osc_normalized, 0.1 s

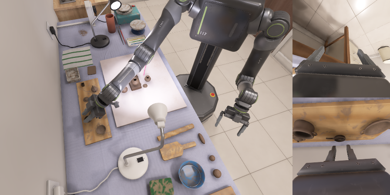R 800 -428 800, 54 -50 -67, 66 75 -2, 34. L 483 254 713, 50 0 -87, 0 100 0, 110. Camera 1001 3 1558, -49 -23 -84, -45 89 1

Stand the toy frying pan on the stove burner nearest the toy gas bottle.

[-0.001, 0.000, 0.007, 0.029, 0.051, 0.098, 0.26, 0.000, 0.000, 0.000, 0.000, 0.000, 0.000, -1.00]
